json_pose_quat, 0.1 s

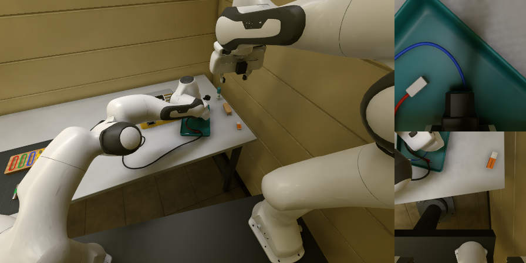R 485 -297 1155, 0 0 -100, 0 -100 0, 80. L 692 -200 807, 15 -24 -96, -89 -46 -3, 27. Camera -87 -17 1514, 66 -15 -74, -22 -98 0
{"right": {"position": [0.485, -0.297, 1.155], "rotation": [0.000, 1.000, 0.000, 0.000], "gripper": 0.080}, "left": {"position": [0.692, -0.200, 0.807], "rotation": [0.063, 0.844, -0.517, 0.129], "gripper": 0.027}}

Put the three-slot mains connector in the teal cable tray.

{"left": {"position": [0.692, -0.200, 0.805], "rotation": [0.062, 0.844, -0.517, 0.129], "gripper": 0.000}}
